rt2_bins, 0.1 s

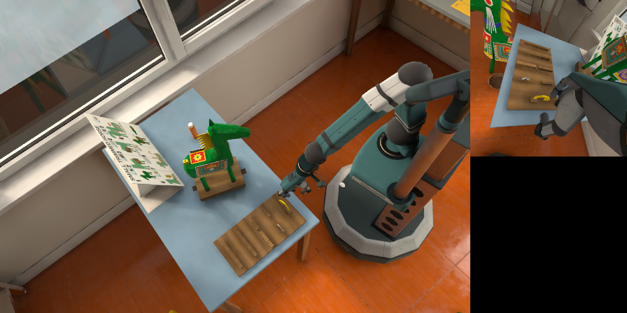R 221 428 830, -26 -2 -97, 65 73 -19, 25, tips 16 19 106, 16 75 108, 6 43 74. Base. Camera -79 828 2108, 41 -26 -88, -73 -67 -14

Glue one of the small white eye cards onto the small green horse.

0 128 145 134 130 116 149 191 128 128 128 128 128 128 128 128 128 128 128 128
